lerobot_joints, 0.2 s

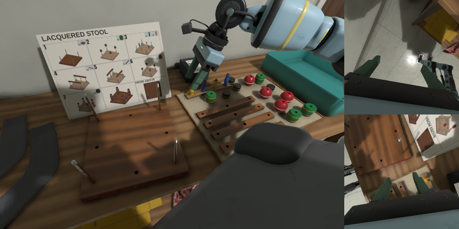R joints 131 78 -92 107 -73 78 -31, 491 -376 162, 19 34 -92, 86 -50 -1, 58. L joints -15 72 69 118 89 -116 12, 303 548 156, 0 0 -100, 0 -100 0, 110. Torso joints 362. Base. Head -39 47. Camera 192 -50 463, 53 -43 -73, -63 -78 0
{"right_j1.pos": 131.0, "right_j2.pos": 77.5, "right_j3.pos": -91.9, "right_j4.pos": 106.7, "right_j5.pos": -73.2, "right_j6.pos": 77.7, "right_j7.pos": -30.8, "right_grip.pos": 53, "left_j1.pos": -15.0, "left_j2.pos": 72.1, "left_j3.pos": 69.3, "left_j4.pos": 117.9, "left_j5.pos": 89.0, "left_j6.pos": -115.6, "left_j7.pos": 12.3, "left_grip.pos": 100, "t1.pos": 361.7, "forward.pos": 0.0, "left.pos": 0.0, "turn_left.pos": 0.0, "pan.pos": -38.9, "tilt.pos": 46.9}

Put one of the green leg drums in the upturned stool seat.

{"right_j1.pos": 130.0, "right_j2.pos": 81.8, "right_j3.pos": -91.7, "right_j4.pos": 107.6, "right_j5.pos": -75.4, "right_j6.pos": 74.4, "right_j7.pos": -25.5, "right_grip.pos": 53, "left_j1.pos": -15.0, "left_j2.pos": 72.1, "left_j3.pos": 69.3, "left_j4.pos": 118.0, "left_j5.pos": 89.0, "left_j6.pos": -115.6, "left_j7.pos": 12.3, "left_grip.pos": 100, "t1.pos": 361.7, "forward.pos": -0.1, "left.pos": -0.1, "turn_left.pos": 0.0, "pan.pos": -38.9, "tilt.pos": 46.9}
